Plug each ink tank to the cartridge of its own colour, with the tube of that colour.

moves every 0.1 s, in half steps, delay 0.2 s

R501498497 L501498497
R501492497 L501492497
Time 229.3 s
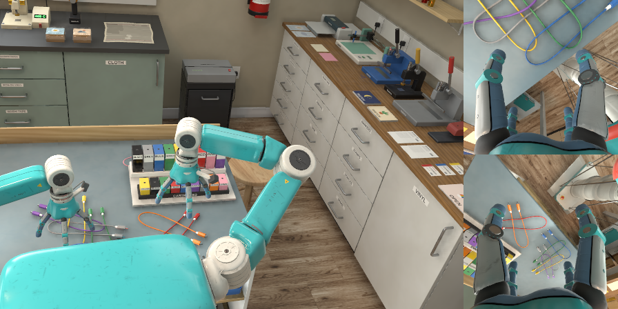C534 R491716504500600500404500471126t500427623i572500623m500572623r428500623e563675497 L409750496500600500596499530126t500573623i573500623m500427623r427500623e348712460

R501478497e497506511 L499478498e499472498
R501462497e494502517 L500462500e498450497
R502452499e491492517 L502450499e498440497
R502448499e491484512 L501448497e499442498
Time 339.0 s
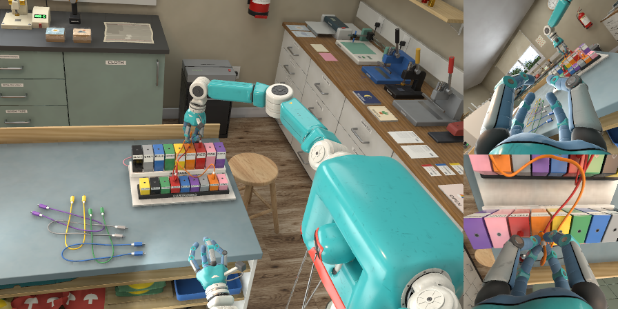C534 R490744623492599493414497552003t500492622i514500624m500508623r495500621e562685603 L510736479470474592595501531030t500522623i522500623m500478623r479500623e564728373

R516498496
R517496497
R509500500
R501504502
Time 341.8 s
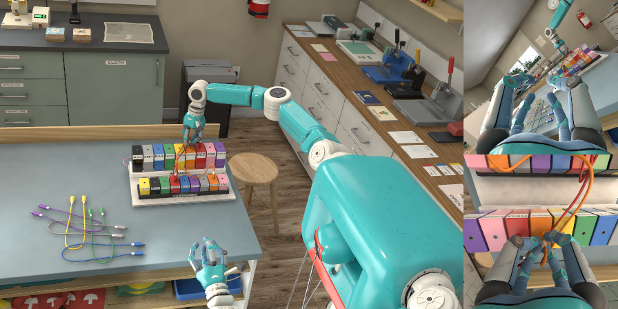C534 R491748623493600494415497552002t500493621i514500624m500508622r496500620e563686604 L510736479470474592595501531030t500522623i522500623m500478623r479500623e564728373

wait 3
R500498500
hold
hold
R500496500
R500494500
hold
Rt500527477i458500461m500462461r533500466
R500494500t500530474i456500455m500459455r536500460
Rt500532470i455500449m500458449r537500454
Rm500458450r537500455
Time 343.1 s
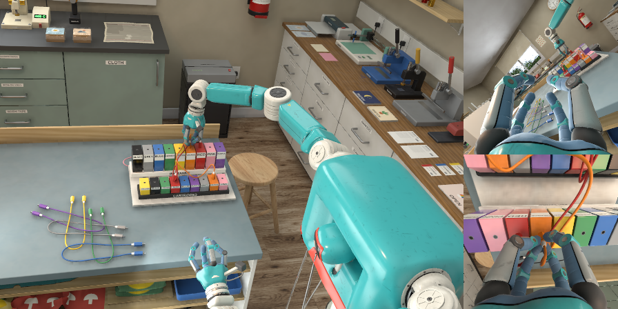C534 R491748623493600494415497552002t500492622i514500624m500508622r496500620e563686604 L510736479470474592595501531030t500522623i522500623m500478623r479500623e564728373

R500496500t500524479i461500464m500465465r530500469
Rt500508494i479500488m500485489r510500492
R499498498t500490501i502500499m500509500r488500502
Rt500488502i505500500m500512501r484500503
R502498499t500488502i506500499m500513501r483500503
Rt500494501m500508501
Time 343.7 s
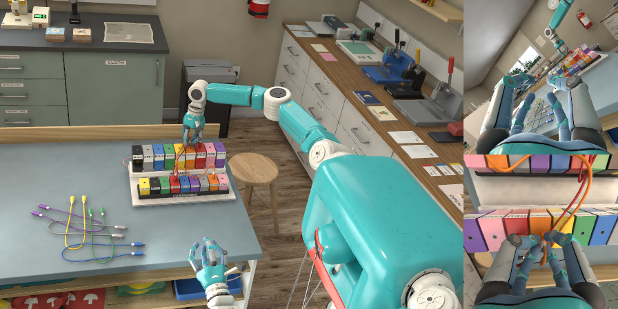C534 R490748623493600494415497552015t500485622i516500623m500513622r488500621e563686603 L510736479470474592595501531030t500522623i522500623m500478623r479500623e564728373

Rt500499500i502500500m500502500r492500501
R503494501t500497499i505500500m500504500r490500500
R503480501t500495500i506500500m500505500r489500500
R503462501r489500500
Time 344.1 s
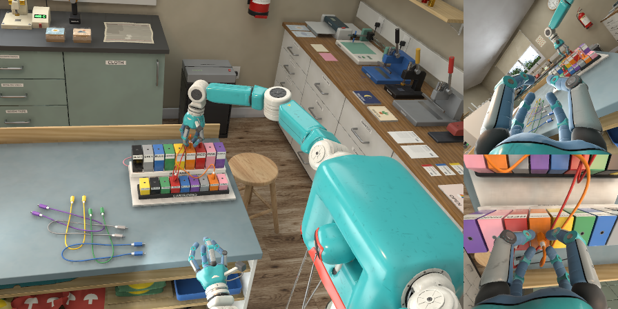C534 R490747623493600494415497552030t500478623i522500623m500522623r476500623e563686603 L510736479470474592595501531030t500522623i522500623m500478623r479500623e564728373

R503436501506500499500
R503416501515502498500r495500501
R501416497521502497500r502500501
R502426496523500496500r506500500
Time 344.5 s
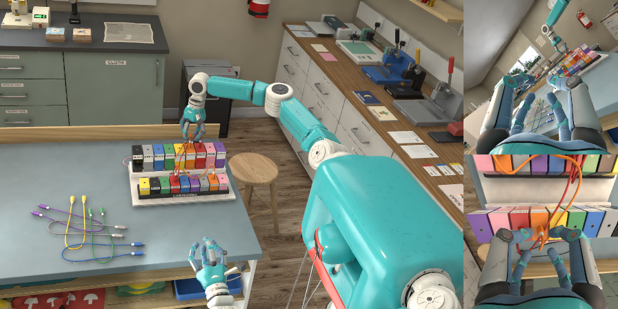C534 R490735623493600499415495552037t500474623i526500623m500525623r467500623e564680604 L510736479470474592595501531030t500522623i522500623m500478623r479500623e564728373

R502444499520500495500
R502462499514500497500r505500500
R502482499506500499500
R501492502
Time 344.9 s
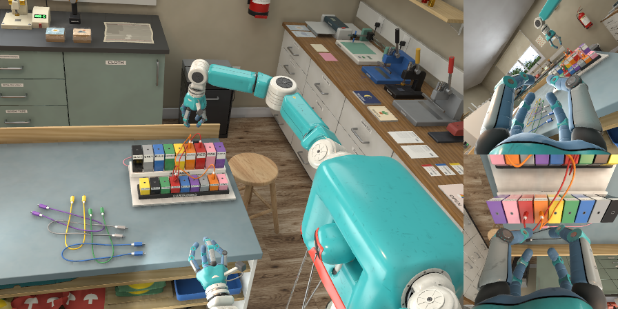C534 R490722623496599514415489551038t500474623i526500623m500525623r473500623e564675603 L510736479470474592595501531030t500522623i522500623m500478623r479500623e564728373

hold
hold
B501500500
B509500497
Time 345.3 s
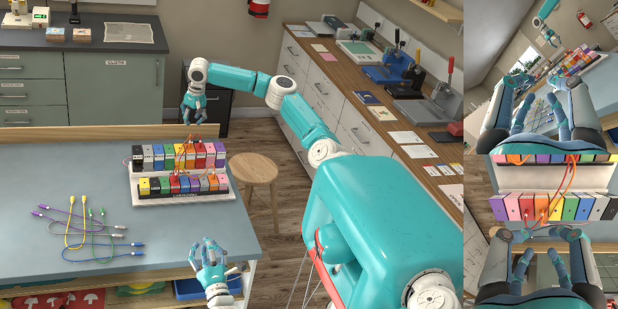C534 R490722623496599514415489551038t500474623i526500623m500525623r474500623e564675603 L510736479470474592595501531030t500522623i522500623m500478623r479500623e564728373

B523500493
R495500498502500499500 B538500488
L490502499501500497500 B548499484
B551499481
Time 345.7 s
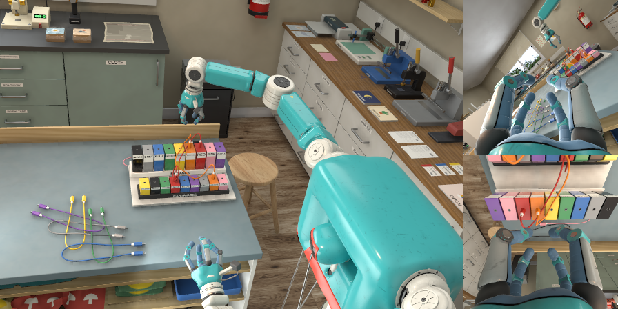C534 R484722623496599515415489552038t500474623i526500623m500525623r474500623e556675601 L501735478471474592595501530030t500522623i522500623m500478623r479500623e554728371

R503498501 B549499485
B542499492
B529498496
B515498500
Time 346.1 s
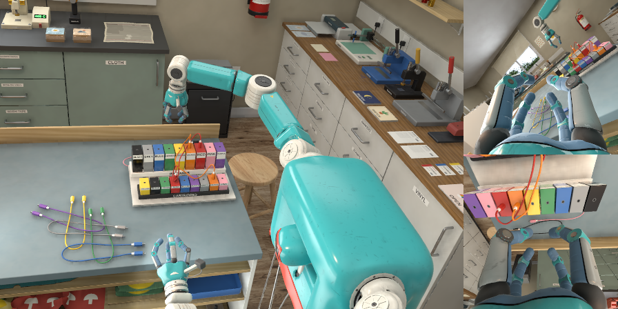C534 R471723624497599515418489556038t500474623i526500623m500525623r474500623e544675599 L481736479476474594597500525030t500522623i522500623m500478623r479500623e529728370

B512497506
B523498510
B538498516
B547499523
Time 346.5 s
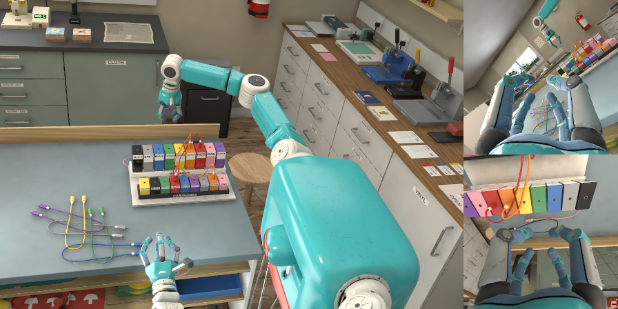C534 R466721624497599515419488557038t500474623i526500623m500525623r474500623e536675598 L475735479477474594597501524030t500522623i522500623m500478623r479500623e521728369

R489502497 L491502496 B550500528
B549501528
B542502522
B529502516
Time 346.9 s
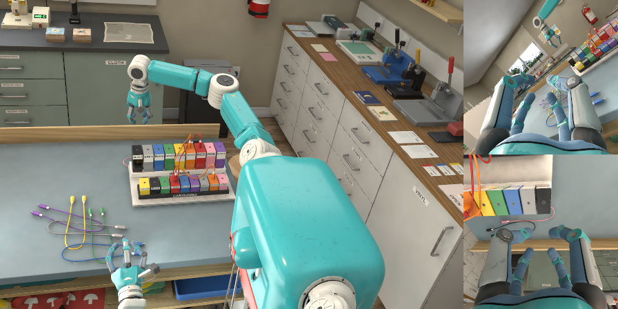C534 R435723614497599515416489553038t500474623i526500623m500525623r474500623e509675593 L451736470472474592596500529030t500522623i522500623m500478623r478500623e504728363

R505496502 L504496502 B513503508
hold
hold
hold
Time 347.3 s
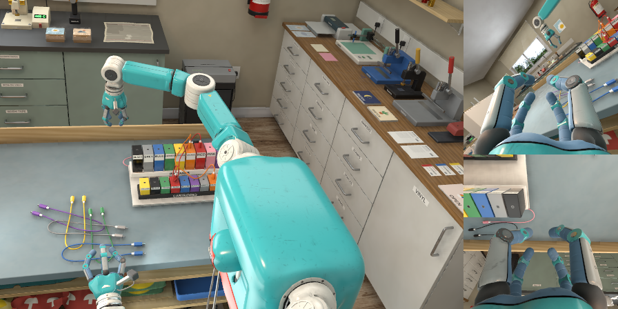C534 R423722609496599515414489550038t500474623i526500623m500525623r474500623e497675590 L444736465469474592595500532031t500522623i522500623m500478623r478500623e500728360

hold
hold
hold
hold
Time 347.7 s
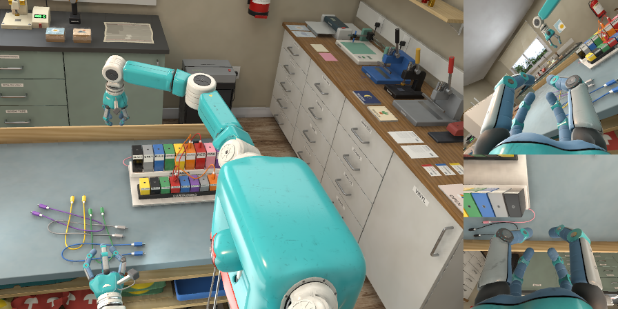C534 R423722609496599515414489550038t500474623i526500623m500525623r474500623e497675590 L443736465469474592595500532031t500522623i522500623m500478623r478500623e499728360

hold
hold
R518498511499488498500 B500500500
R534500524495472496500
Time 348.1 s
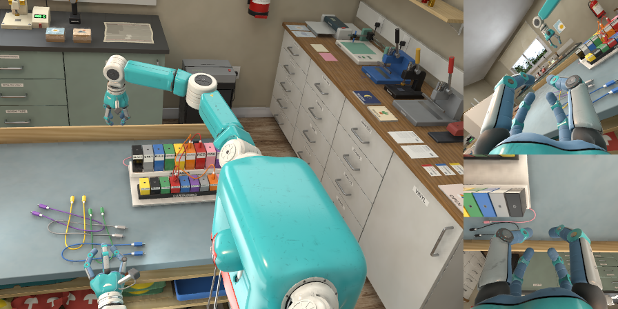C534 R423722609496599515414489551038t500474623i526500623m500525623r474500623e497675590 L443736465469474592595500532031t500522623i522500623m500478623r478500623e499728360

R551502538492454493500
R563506547490440490500
R572506554490432490500
R575506559489430493500
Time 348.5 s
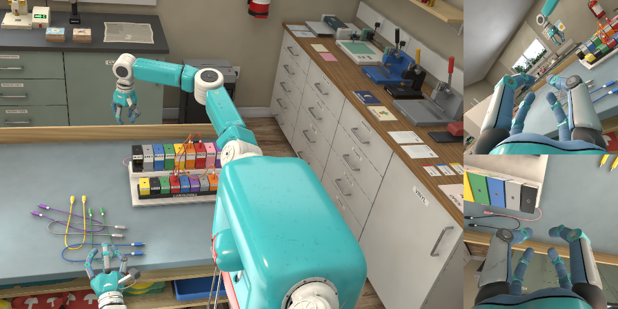C534 R434724617498600509402496522038t500474623i526500623m500525623r474500623e505669591 L444736465469474592595500532031t500522623i522500623m500478623r478500623e499728360

R575506559490428494500
R576506556493428495500
R576506556496428498500
R578506557497428499500
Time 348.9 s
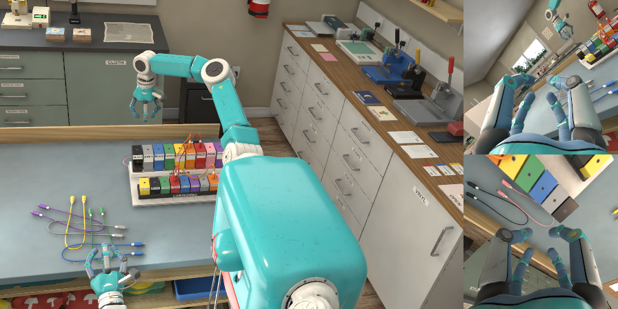C534 R450726629500600501405500469038t500474623i526500623m500525623r474500623e510659590 L444736465470474592595500532031t500522623i522500623m500478623r478500623e499728360

R578508557498428501500
R576516556500430500500
R563548547500440500500
R546580536500454500500
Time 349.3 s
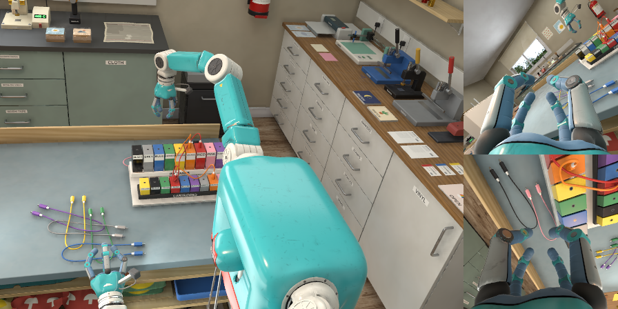C534 R467729642500600500433500425038t500474623i526500623m500525623r474500623e514656589 L444736465470474592595500532031t500522623i522500623m500478623r478500623e499728360

R525604520502474499500 L500498500
R508610507502490499500
R502604499
R500588500
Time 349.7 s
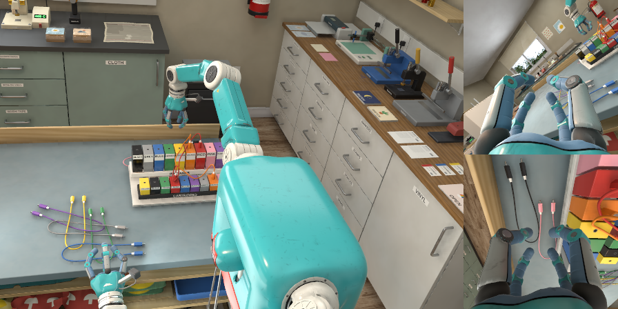C534 R473749646500600500451500413038t500474623i526500623m500525623r474500623e512666592 L444736465469474592595500532031t500522623i522500623m500478623r478500623e499728360

R503566501
R503544501
R502520499
hold
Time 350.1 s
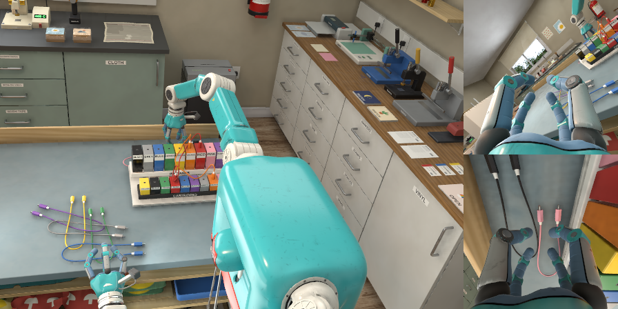C534 R473765646500600500451500413038t500474623i526500623m500525623r474500623e510676594 L444736465469474592595500532031t500522623i522500623m500478623r478500623e499728360

hold
R503512501497496506500
R503530501495492515500
R504546502496492514500
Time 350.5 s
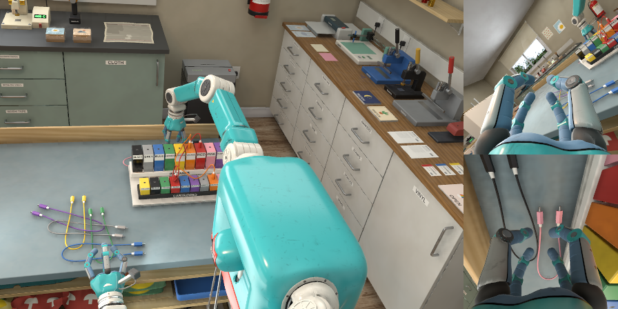C534 R473768646497600499453497412038t500474623i526500623m500525623r474500623e510677595 L444736465469474592595500532031t500522623i522500623m500478623r478500623e499728360

R503552501498496508500
R502544499498498504500
R500530500
R500514500
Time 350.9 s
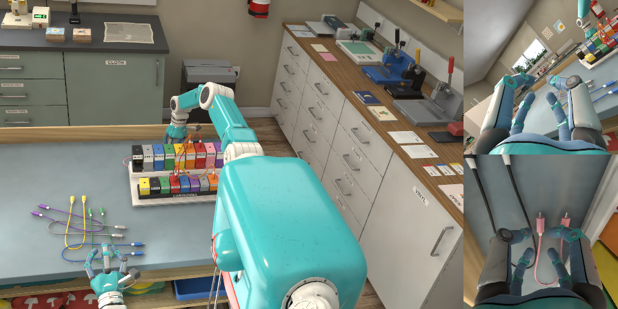C534 R473777646491600496456493410038t500474623i526500623m500525623r474500623e510685596 L444736465469474592595500532031t500522623i522500623m500478623r478500623e499728360

R502504499
hold
hold
hold
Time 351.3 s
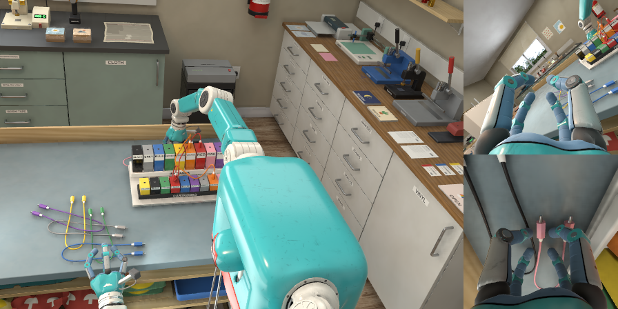C534 R474779647491600497456493410037t500475623i526500623m500525623r474500623e510687596 L444736465469474592595500532031t500522623i522500623m500478623r478500623e499728360

Re505506502
R498500497t500503500i496500500m500496500r505500499
R501500497t500511500i489500500m500489500r513500499
Ri489500500m500489500r512500500
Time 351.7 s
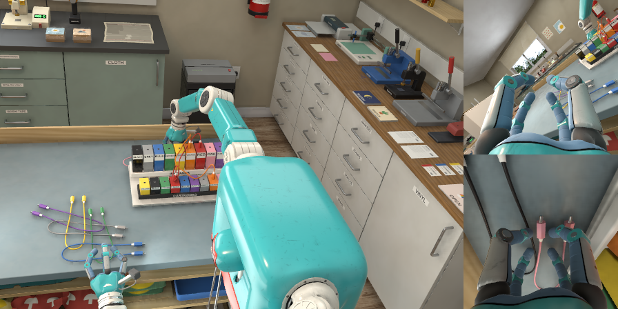C534 R473779647491600497456493410035t500476623i524500623m500524623r477500623e510687596 L444736465469474592595500532031t500522623i522500623m500478623r478500623e499728360

Rt500508500i493500500m500494500r506500500
Rt500505498i493500497m500493497r506500497
Rt500509496i487500494m500487494r512500494
Rt500512494i483500491m500483492r516500492
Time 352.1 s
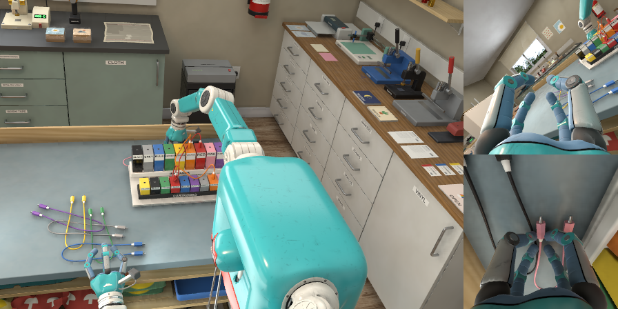C534 R474779647491600497456493410018t500484623i516500623m500515623r486500623e510687596 L444736465469474592595500532031t500522623i522500623m500478623r478500623e499728360

Rm500488494
Rr508500496
hold
Rt500511495r508500495
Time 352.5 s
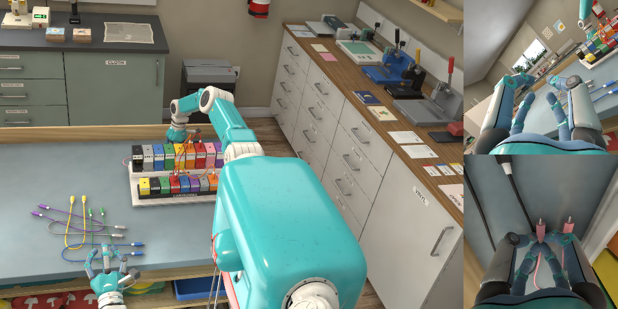C534 R473779646491600497456493410006t500486622i514500622m500505619r493500620e510687596 L444736465469474592595500532031t500522623i522500623m500478623r478500623e499728360

R500496500
R500474500
R500446500
R503414501
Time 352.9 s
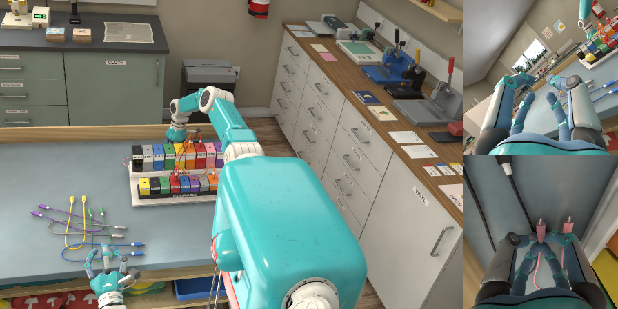C534 R473776646491600496456493410006t500486623i514500622m500505619r493500620e510685596 L444736465469474592595500532031t500522623i522500623m500478623r478500623e499728360

R502396499
R500410500
R500438500
R500452500 L501498502
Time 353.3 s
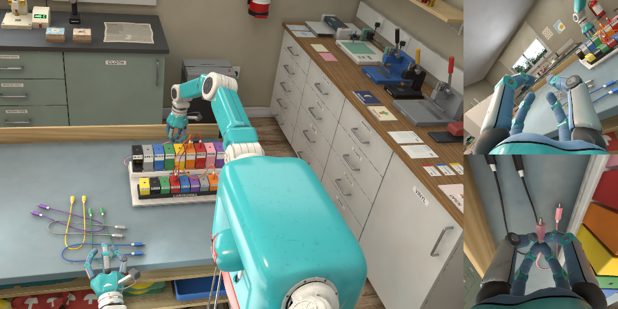C534 R473758646491600497456493410006t500486623i514500622m500505619r493500620e512670594 L444736465469474592595500532031t500522623i522500623m500478623r478500623e499728360

R503452501
R504452500
R503454501
R501466502
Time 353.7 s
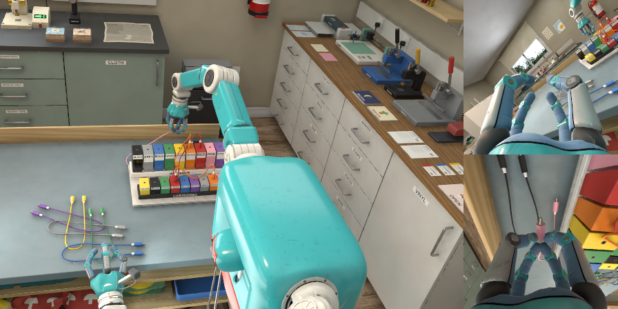C534 R473748646491600497456493410006t500486623i514500622m500505619r493500620e512664592 L444736465469474592595500532031t500522623i522500623m500478623r478500623e499728360

hold
hold
hold
R502498499
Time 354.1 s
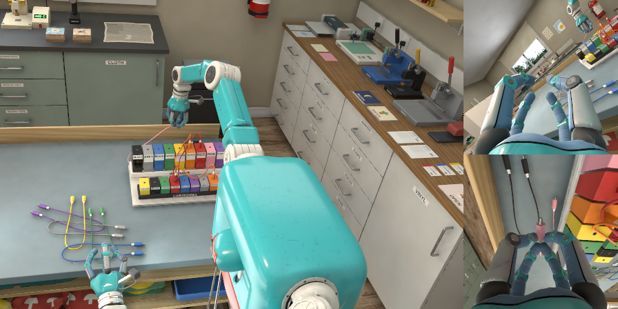C534 R473744646491600496456493410006t500486623i514500622m500505619r493500619e513662591 L444736465469474592595500532031t500522623i522500623m500478623r478500623e499728360

R502492499
R498472501504504500500
R493446499508510502500e517464490
R490416499512516505500e531450485
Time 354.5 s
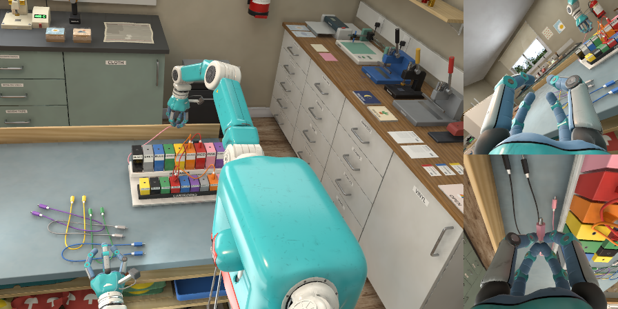C534 R473741647491600499454495411006t500486623i514500622m500505619r493500619e513660591 L444736465469474592595500532031t500522623i522500623m500478623r478500623e499728360

R490398499515520505500e538446481
R491390500516522505500e539452480
R488388500515522505500e534458479
R488386502516522507500
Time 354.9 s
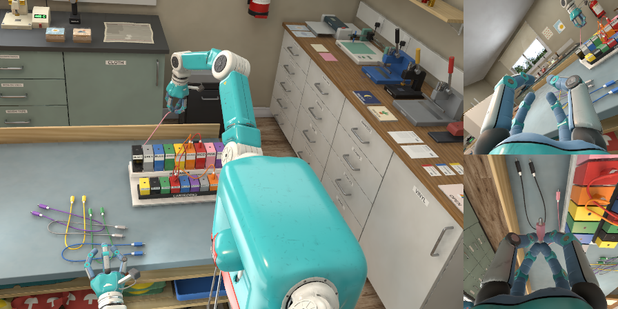C534 R470722647488599510443501418006t500486623i514500622m500505619r493500619e520649587 L444736465469474592595500532031t500522623i522500623m500478623r478500623e499728360

R487382501516522507500
R487384498517522509500e518468478
R485388497516522512500
R483390494515520514500
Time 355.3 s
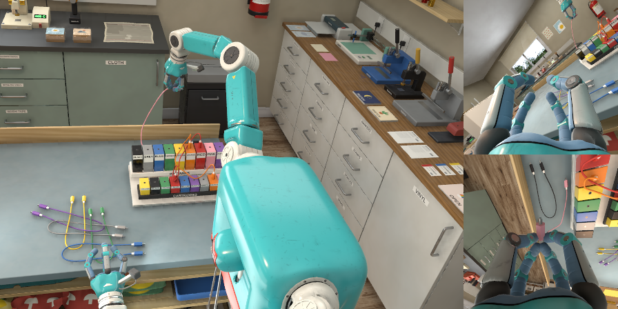C534 R467697647486596524430507429006t500486623i514500622m500505619r493500619e525641582 L444736465469474592595500532031t500522623i522500623m500478623r478500623e499728360

R483390491516520516500e514476480
R480390486516520521500e519480485
R478390482516518523500e519488489
R477392481517518525500e518494495
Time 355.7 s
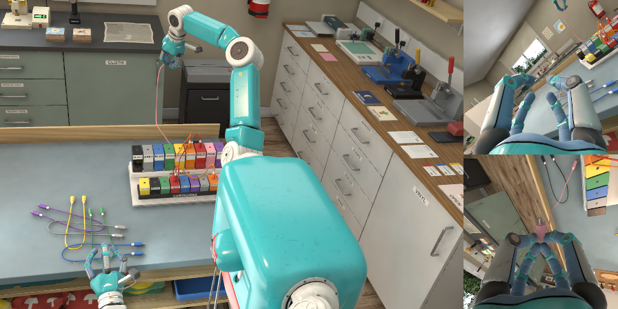C534 R462670645477589540418505443006t500486623i514500622m500505619r493500619e528635577 L444736465469474592595500532031t500522623i522500623m500478623r478500623e499728360

R476394479518516527500e516500500
R476394477516516528500e508502502
R477394476514516529500e498504504
R476396470513516532500e493504504
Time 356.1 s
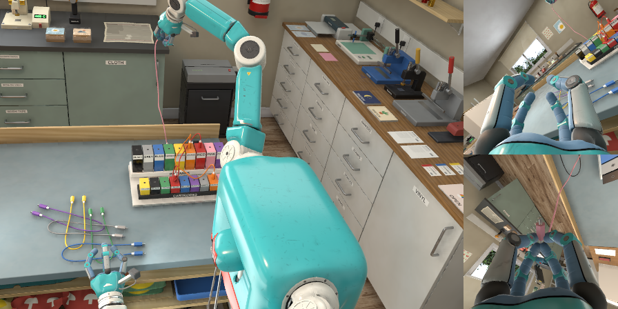C534 R457646640467578554411494454006t500486623i514500622m500505619r493500619e531635577 L444736465469474592595500532031t500522623i522500623m500478623r478500623e499728360

R474404458507514533500e490504503
R471424433497512536500e493508508
R472448415490512535500e499514514
R476474401481508531500e506516515
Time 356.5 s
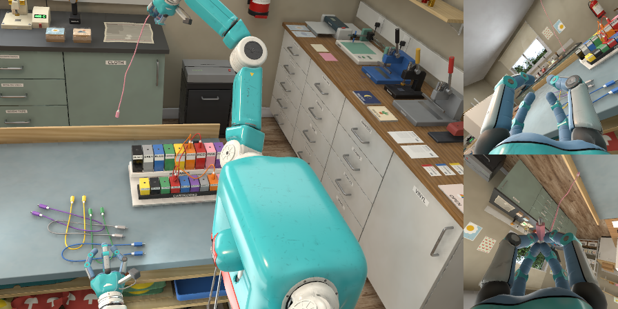C534 R451629631456567560411475462006t500486623i514500622m500505619r493500619e529636578 L444736465469474592595500532031t500522623i522500623m500478623r478500623e499728360

R480496396475506528500
R481508394472504527500
R480510392471504526500
R480512392470504524500
